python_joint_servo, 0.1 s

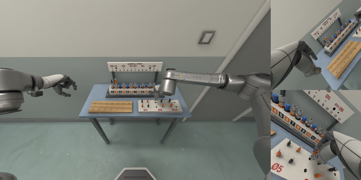R joints 69 57 -74 110 -136 69 -103, 609 -155 66, 3 0 -100, 100 1 3, 0, tips 16 37 134, 18 61 136, 7 47 73, -11 44 64. L joints 43 112 -60 142 41 -26 64, 506 361 231, 20 -7 -98, -92 33 -21, 18, tips 15 -27 134, 17 -75 136, 7 -47 80, -11 -44 71. Torso joints 723. Base. Head 0 43. Camera 137 0 594, 72 0 -69, 0 -100 0
right.servo_j([1.212, 0.990, -1.293, 1.925, -2.365, 1.211, -1.795])
right.gripper.move(0.000)
right.move_thumb(0.016, 0.037, 0.134)
right.move_index(0.018, 0.061, 0.136)
right.move_middle(0.007, 0.047, 0.073)
right.move_ring(-0.011, 0.044, 0.064)
left.servo_j([0.744, 1.955, -1.054, 2.481, 0.714, -0.457, 1.117])
left.gripper.move(0.018)
left.move_thumb(0.015, -0.027, 0.134)
left.move_index(0.017, -0.075, 0.136)
left.move_middle(0.007, -0.047, 0.080)
left.move_ring(-0.011, -0.044, 0.071)
torso.move(0.723)
base.move(0.000, 0.000, 0.000)
head.move(0.000, 0.758)

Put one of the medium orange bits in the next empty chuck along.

right.servo_j([1.269, 0.909, -1.274, 1.888, -2.369, 1.267, -1.774])
right.move_thumb(0.016, 0.047, 0.131)
right.move_index(0.019, 0.050, 0.132)
right.move_middle(0.007, 0.047, 0.070)
right.move_ring(-0.011, 0.045, 0.062)
left.servo_j([0.744, 1.954, -1.054, 2.480, 0.717, -0.458, 1.114])
left.move_index(0.017, -0.074, 0.136)
head.move(-0.001, 0.756)
